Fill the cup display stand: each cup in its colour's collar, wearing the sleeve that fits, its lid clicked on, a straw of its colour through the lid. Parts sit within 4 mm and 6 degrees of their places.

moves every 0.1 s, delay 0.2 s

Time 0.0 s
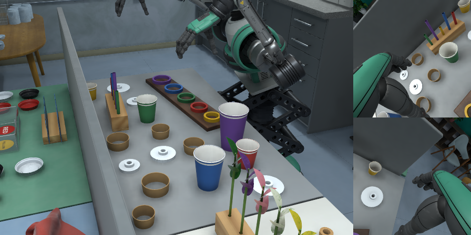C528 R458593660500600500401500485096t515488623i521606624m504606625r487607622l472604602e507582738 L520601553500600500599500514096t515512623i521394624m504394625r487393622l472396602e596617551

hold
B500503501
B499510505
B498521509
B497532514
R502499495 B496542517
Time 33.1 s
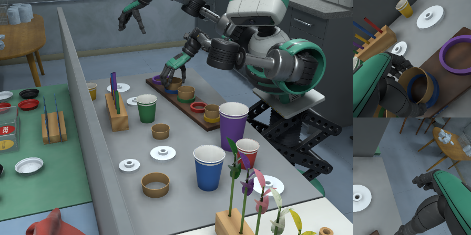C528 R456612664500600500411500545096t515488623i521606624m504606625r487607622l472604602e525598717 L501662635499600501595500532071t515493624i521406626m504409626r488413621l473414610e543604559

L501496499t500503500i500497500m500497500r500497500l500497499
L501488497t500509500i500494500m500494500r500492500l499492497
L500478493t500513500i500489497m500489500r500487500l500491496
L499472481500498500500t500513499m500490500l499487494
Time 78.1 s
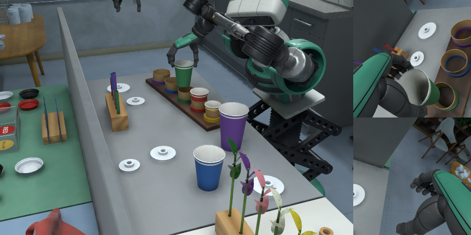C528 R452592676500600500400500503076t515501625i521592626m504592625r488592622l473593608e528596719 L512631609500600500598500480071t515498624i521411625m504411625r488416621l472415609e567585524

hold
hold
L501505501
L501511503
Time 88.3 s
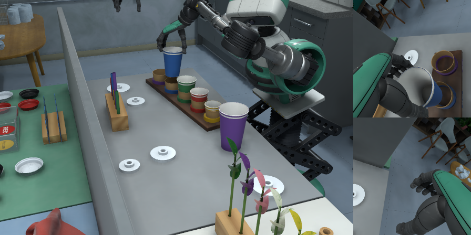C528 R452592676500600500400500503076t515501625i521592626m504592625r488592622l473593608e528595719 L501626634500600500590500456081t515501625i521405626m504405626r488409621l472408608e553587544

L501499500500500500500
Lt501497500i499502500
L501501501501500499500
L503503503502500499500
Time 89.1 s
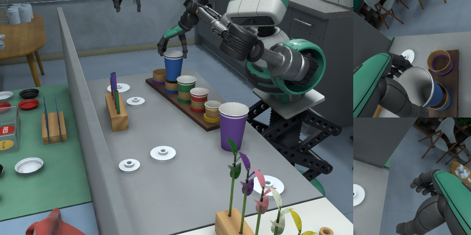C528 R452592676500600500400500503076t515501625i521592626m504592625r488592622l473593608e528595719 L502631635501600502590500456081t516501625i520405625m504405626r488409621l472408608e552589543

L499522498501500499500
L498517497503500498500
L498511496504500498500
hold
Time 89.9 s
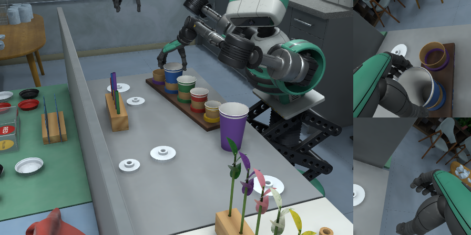C528 R452592676500600500400500503076t515501625i521592626m504592625r488592622l473593608e528596719 L501644635504600506589499455081t516501625i520405625m504405626r488409621l472408608e550595540

Lt501500500i499499500r500499500
Lt501501500i499498500m500499500l500499500
Lt501502500i500498500m500498500r500497500
Lt500503500i500498500m500497500r500497500l500498499
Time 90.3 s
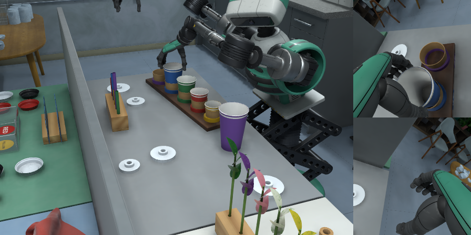C528 R452592676500600500400500503076t515501625i521592626m504592625r488592622l473593608e528596719 L501644635504600506589499455081t515501624i521404625m504405626r488410621l472408608e550595540

L500499500t500503500i500497500m500496500r500496500l500497499
L500494499t500508499i500495500m500491500r500488500l500492496
L500486496t500512496i500488496m500487497r500485498l500486493
L500479487t500513495i500488495m500487496r500484496l499484490
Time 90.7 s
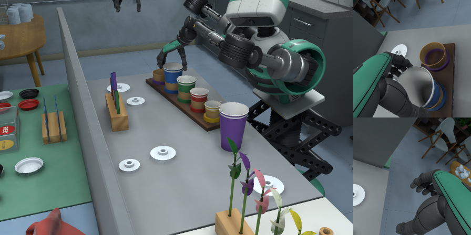C528 R452592676500600500400500503076t515501625i521592626m504592625r488592622l473593608e528596719 L501644635504600506589499455087t516504624i521401625m504402626r487406621l473407608e550595540

L499477474499500500500r500490496
L499479461e517496472
L500482452e522499465
L502485448r500499500e525502463
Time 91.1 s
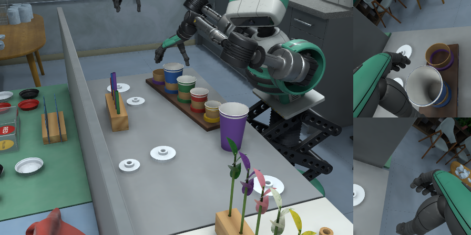C528 R452592676500600500400500503076t515501625i521592626m504592625r488592622l473593608e528596719 L501637629504600505590499455096t516518620i521388621m504388622r487388618l472393600e553593537

L505489447499500500500
L506490447
L509492447499500500500
L512493447498500500500e533509469
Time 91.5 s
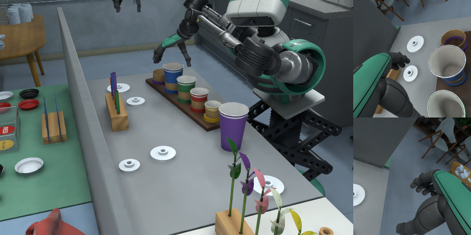C528 R452592676500600500400500503076t515501625i521592626m504592625r488592622l473593608e528596719 L501631609503600505590499455096t516519619i521387620m504387622r487386617l472392600e563594522

L515495448e536507472
L517495449
L520496449499500500500
L522496450
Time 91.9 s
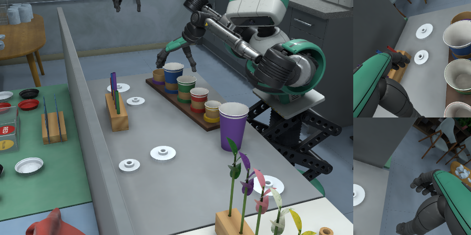C528 R452592676500600500400500503076t515501625i521592626m504592625r488592622l473593608e528596719 L506628587502600503590499456096t516519619i521387620m504387622r487386618l472392600e576598508

L525497452499500500500
L528497454e546512485
L530498455499500500500
L532497456
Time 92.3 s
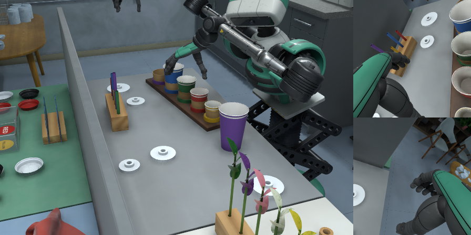C528 R452592676500600500400500503076t515501625i521592626m504592625r488592622l473593608e528596719 L514626566502600503590500456096t516519619i521387620m504387622r487386618l472392600e594605499

L535499458499500500500
L537500460
L538500462499500500500
L539501464
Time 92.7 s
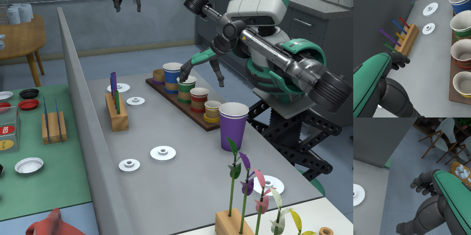C528 R452592676500600500400500503076t515501625i521592626m504592625r488592622l473593608e528595719 L528626548501600502590500456096t516519619i521387620m504387622r487386618l472392600e614611495

L539504467499500500500
L533506473
L524509482e525513508
L513508490499501499500
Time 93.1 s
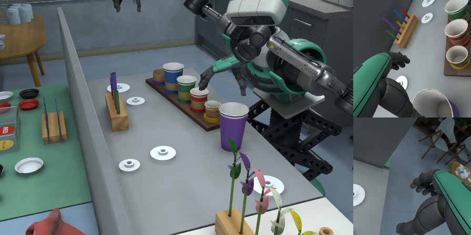C528 R452592676500600500400500503076t515501625i521592626m504592625r488592622l473593608e528595719 L543627533499600501590501456096t516519619i521387620m504387622r487386618l472392600e634618497

L505504496
hold
hold
L500508500t500497502i500503502m500503502r500503502l500506504
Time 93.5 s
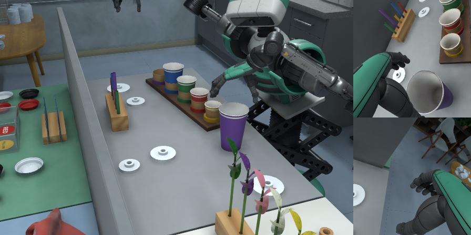C528 R452592676500600500400500503076t515501625i521592626m504592625r488592622l473593608e528596719 L550629527500600500589500455096t516519619i521387620m504387622r487386618l472392600e642622500

L499516499t499492504i500508504m500509503r500508504l500507505
L500522499t499488505i500512505m500512503r500512504
L500521500t500489504i500512504m500512502r500512502l500503502
L500516500t500491502i500508502m500507501r500507501l499500500
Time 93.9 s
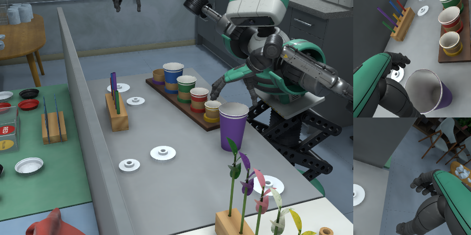C528 R452592676500600500400500503076t515501625i521592626m504592625r488592622l473593608e528596719 L550633527500600500589500455096t515517621i521390622m504390623r487389619l472397603e643622500

L500510500t500499501i500498500r500504500l500503501
L500505500m500501500r500503500
Ll500501501
Lt500494502i500504501m500504500r500505500l499502501
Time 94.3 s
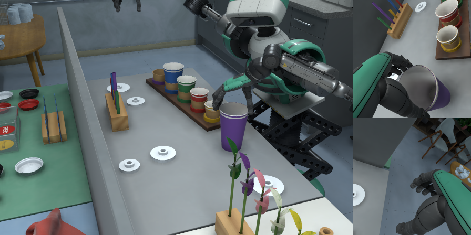C528 R452592676500600500400500503076t515501625i521592626m504592625r488592622l473593608e528596719 L550639527500600500589500455094t515509624i521399625m504400625r487400622l472401605e646623502

hold
L500498500i500503501m500504500l500502501
L500490501t500495501
L499479502
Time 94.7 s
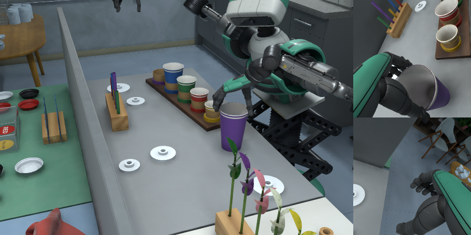C528 R452592676500600500400500503076t515501625i521592626m504592625r488592622l473593608e528596719 L550640527500600500589500455094t515509624i521398625m504402625r488405622l472405607e646624502

L497466506
L494456513
L490454522
L486457531
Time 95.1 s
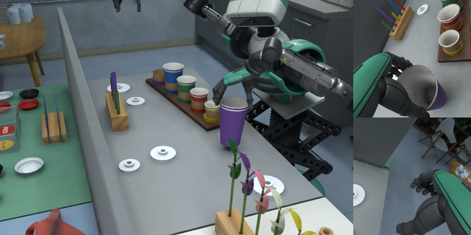C528 R452592676500600500400500503076t515501625i521592626m504592625r488592622l473593608e528596719 L549632528500600500589500455093t515508624i521398625m504403625r488406622l472406607e642622500

L482464538
L480470542e454474496
L478476545e456472500
L478480548e456470505
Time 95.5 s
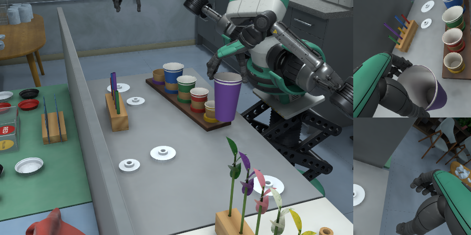C528 R452592676500600500400500503076t515501625i521592626m504592625r488592622l473593608e528596719 L544615540500600500589500455092t515508624i521398625m504403625r488406622l472406607e625614495

L477485549
L476488549500499501500
L476491550
L476493550e459475520
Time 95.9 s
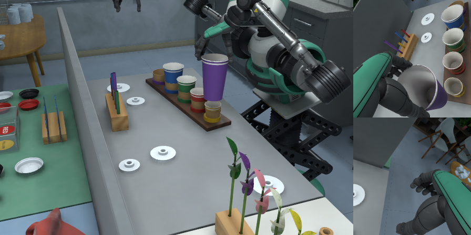C528 R452592676500600500400500503076t515501625i521592626m504592625r488592622l473593608e528596719 L535606559501600499589499455092t515507624i521398626m504403625r488406622l472406607e606601497

L476494551e462474524
L476495550
L477497551
L476499550
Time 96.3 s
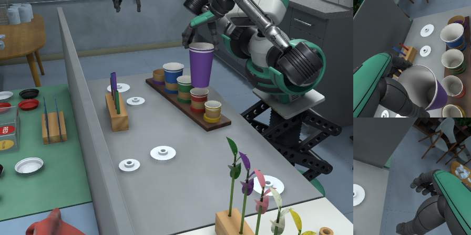C528 R452592676500600500400500503076t515501625i521592626m504592625r488592622l473593608e528596719 L524603580501600499590499456091t515507624i521398626m504403625r488406622l472406607e588591506

L476499550e468483535
L476499550e471483539
L476498551501500501500e473485541
L476499551e474489543
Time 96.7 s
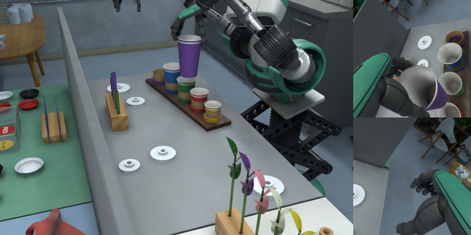C528 R452592676500600500400500503076t515501625i521592626m504592625r488592622l473593608e528596719 L514602601501600499590499456091t515507624i521398626m504403625r488406622l472406607e573583520

L476498550e477491545
L476499550e479494548
L476498550e481496551
L476499550e485497553
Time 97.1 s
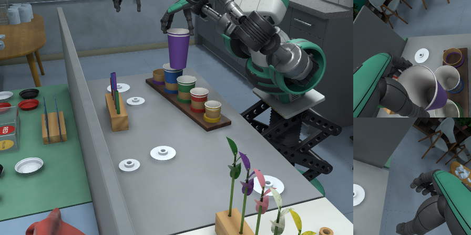C528 R452592676500600500400500503076t515501625i521592626m504592625r488592622l473593608e528595719 L505602622501600499590499456091t515507624i521398626m504403625r488406622l472406607e562578538

L477500549e493494554
L478502546e495498554
L480508539e495505545
L484517531e493511533
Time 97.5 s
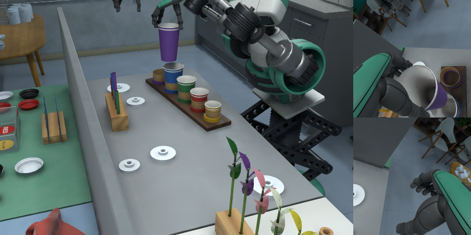C528 R452592676500600500400500503076t515501625i521592626m504592625r488592622l473593608e528596719 L495602643501600499590499456091t515507624i521398626m504403625r488406622l472406607e556576560

L487529522e492513518
L491537515e491513508
L495536508e491514499
L498529503
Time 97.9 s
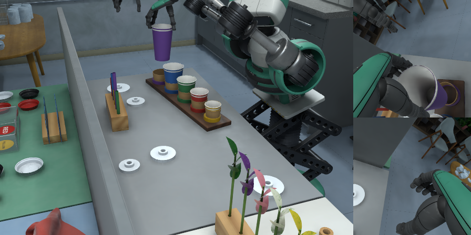C528 R452592676500600500400500503076t515501625i521592626m504592625r488592622l473593608e528595719 L488609657500600500590500456091t515507624i521398626m504403625r488406622l472406607e554579575

L499517500
hold
L501499500
hold
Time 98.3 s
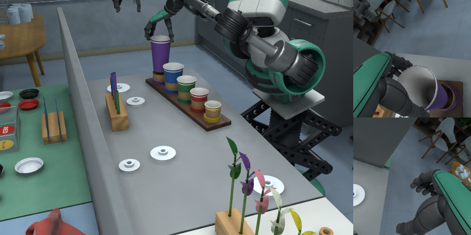C528 R451592676500600500400500503076t515501625i521592626m504592625r488592622l473593608e528596719 L487621659500600500590500456091t515507624i521399626m504403625r488406622l472406607e551584575

hold
L501501502501500499500
L502504503503500499500
L503512503
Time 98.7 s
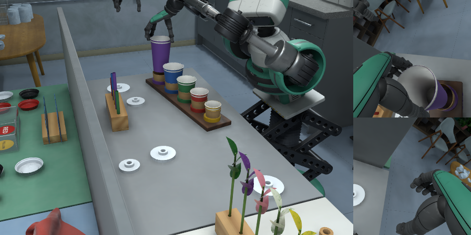C528 R452592676500600500400500503076t515501625i521592626m504592625r488592622l473593608e528596719 L487621659500600500590500456091t515507624i521399626m504403625r488406622l472406607e551584575

L502520502
L500524501
L499525500500500499500
L498520496502500498500
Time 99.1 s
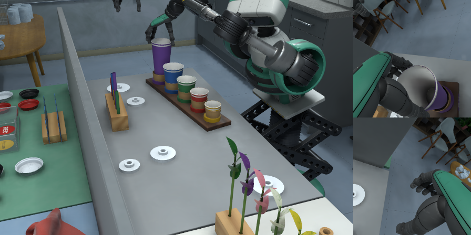C528 R452592676500600500400500503076t515501625i521592626m504592625r488592622l473593608e528596719 L488626661501600503590501456091t515507624i521399626m504404625r488406622l472406607e550586573

L498514494504500498500
L499507495
L500502498
hold
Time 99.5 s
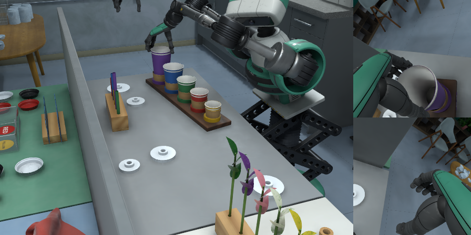C528 R452592676500600500400500503076t515501625i521592626m504592625r488592622l473593608e528596719 L487634660503600505590500456091t515507624i521399626m504404625r488406622l472406607e547589570

hold
L500500500t499498500i500501500m500501500
L499501500t500501500i500499500m500501500
Lm500499500r500499500l500499500
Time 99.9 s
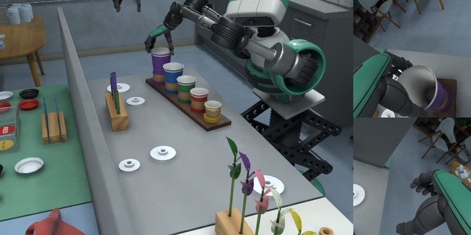C528 R452592676500600500400500503076t515501625i521592626m504592625r488592622l473593608e528596719 L487635659503600506590500456091t515507624i521399626m504404625r488406622l472406607e547590570

L500500501t501501500i500497499m500498500r500498500l500498499
Lt500501500i500496499m500496500r500497500l500497499
L501497500t500502499i500495498m500496500r500496500l500496498
L501491500t500507497i500487494m500488498r500491499l499491495e503494501
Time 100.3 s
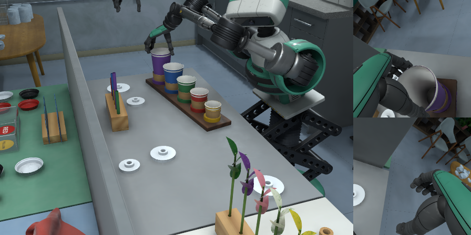C528 R452592676500600500400500503076t515501625i521592626m504592625r488592622l473593608e528596719 L486635659503600506590500456093t515509624i521399626m504403625r487406622l473406607e547590570

L500484500i500492496r500488498l500491495
L500482500i500496498r500489498l500492496
L501483500i500502501r500493499l500494496
L500489500
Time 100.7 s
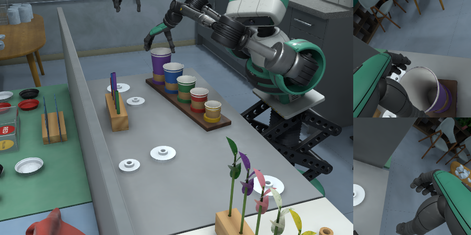C528 R452592676500600500400500503076t515501625i521592626m504592625r488592622l473593608e528595719 L486632659503600506590500456096t515514622i521389621m504392624r487396621l472398603e548588570

L500495500
Ll499498499
hold
L501499498t500497502i500503502m500502502r500504502l499503502
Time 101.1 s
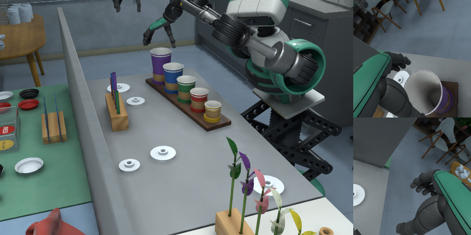C528 R452592676500600500400500503076t515501625i521592626m504592625r488592622l473593608e528596719 L486628659503600506590500456096t515516621i521390622m504390623r487389620l473395601e548587571

L501495493t500492503i500508503m500508502r500509502l500509505
L501491484500498500500t500487503i500512503m500512502r500513501l501510506
L501493469500497500500t500488502i500511502m500512501r500512500l501508504e505492473
L502498455500495500500t500493501i500509500m500512500r500512500l500508504e507492460
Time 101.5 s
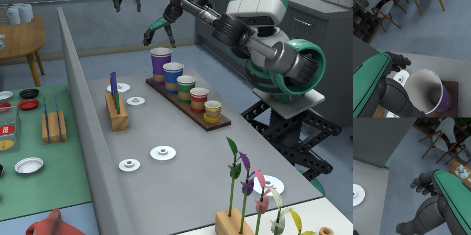C528 R452592676500600500400500503076t515501625i521592626m504592625r488592622l473593608e528596719 L487627658503600506590500456096t515514622i521393624m504392625r487393621l472397603e549587570

L502503446500494500500t500499500i500511500m500512500r500513500l500511503e509495453
L503505444499494500500t500498500i500511500m500512500r500512500l500511502e512497453
L503509443499495500500t500492500i500512500m500512500r500511500e514500454
L502510443499495500500t500488500i500510500m500505500r500505500l500504500
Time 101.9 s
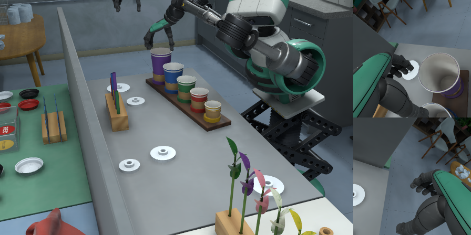C528 R452592676500600500400500503076t515501625i521592626m504592625r488592622l473593608e528595719 L487626642502600507592501462079t515503624i521408625m504408625r487410622l472409609e551584555

L502510443499494500500t500488500i500504500m500505500r500504500l500503500
L503511443498494500500t500489500i500503500m500503500
L503511444498494500500t500498500i500503500e521506463
L503511444499494500500t500499500i500501500e523507465
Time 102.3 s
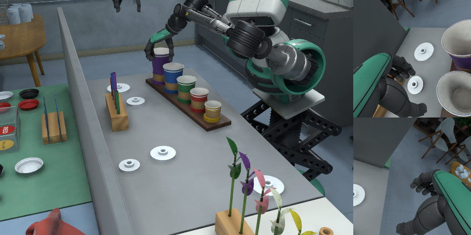C528 R452592676500600500400500503076t515501625i521592626m504592625r488592622l473593608e528596719 L488630618501600506595501469057t515492624i521421625m504418625r487419621l473418609e558585536

L503510444499494500500t500499500e526507466
L502512443499494499500t500496500i500501500m500501500
L502511443499494499500t500498500i501500500
L503512444499494500500t500497500i500501500
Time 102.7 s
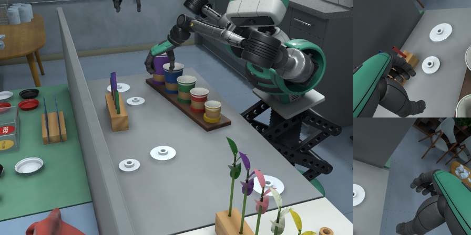C528 R452592676500600500400500503076t515501625i521592626m504592625r488592622l473593608e528596719 L489635595500600504597501477051t515488624i520422626m504421625r488421621l473419609e567589521

L503511444499495500500t500499500i500499500e527512476
L502511444499495500500e527511479
L502512444499494500500e526513481
L503514444498494500500e524516483
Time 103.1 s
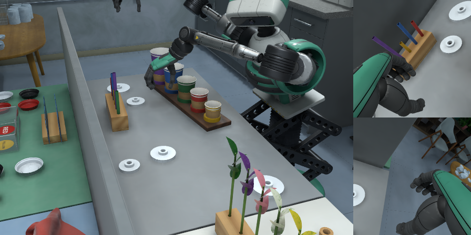C528 R452592676500600500400500503076t515501625i521592626m504592625r488592622l473593608e528596719 L490640572500600503599500485047t515485624i521422626m504422625r487421621l473419609e578594509

L503514444499494500500e525514485
L502514444499494500500
L502514445499494500500
L503518446499494499500
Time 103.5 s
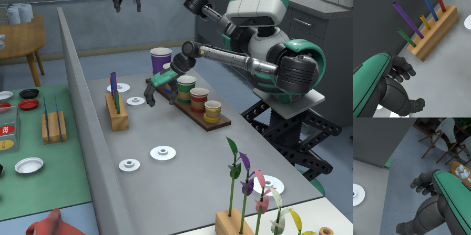C528 R452592676500600500400500503076t515501625i521592626m504592625r488592622l473593608e528596719 L491646548500600502600500494048t515485625i521422626m504422625r487421621l473419609e589600502

L502519447499495500500
L502521451499495500500
L502521463499496500500e510507496
L501519477
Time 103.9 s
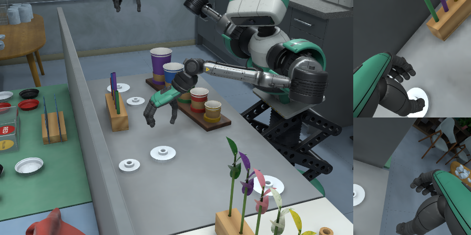C528 R452592676500600500400500503076t515501625i521592626m504592625r488592622l473593608e528595719 L492653526500600501600500502048t515485625i521422626m504422625r487421621l473419609e597607497

L500511490499499500500
hold
hold
hold
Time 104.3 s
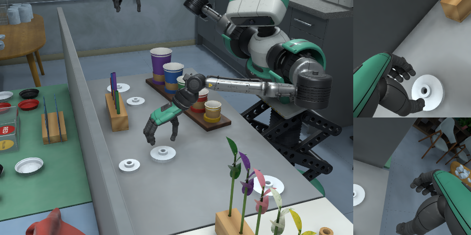C528 R452592676500600500400500503076t515501625i521592626m504592625r488592622l473593608e528596719 L493660514500600500600500506048t515485625i521422626m504422625r487421621l473419609e599609496

L500509500t500497500i500503500m500503500r500503500l500502500
L500518500t500495500i500505500m500505500r500505500l500504500
L500523500i500505500m500505500r500505500l500504500
L500521500t500499500i500501500m500501500r500504500l500504500
